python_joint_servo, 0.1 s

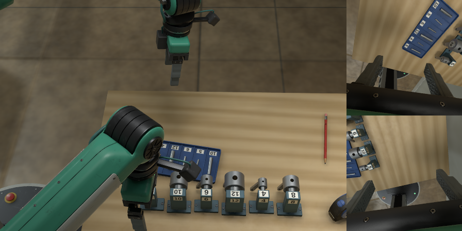R joints 105 39 -92 95 -78 97 -124, 607 -193 321, 0 0 -100, 0 -100 0, 110. L joints 95 46 -90 96 -75 91 -112, 591 222 240, -13 -15 -98, 30 -95 11, 74. Torso joints 641. Camera 761 -628 1137, -13 61 -78, 99 14 -5
right.servo_j([1.837, 0.685, -1.603, 1.656, -1.356, 1.687, -2.162])
right.gripper.move(0.110)
left.servo_j([1.652, 0.808, -1.565, 1.682, -1.315, 1.586, -1.957])
left.gripper.move(0.074)
torso.move(0.641)

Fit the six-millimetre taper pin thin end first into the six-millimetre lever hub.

left.servo_j([1.604, 0.796, -1.557, 1.639, -1.270, 1.531, -1.856])
left.gripper.move(0.066)
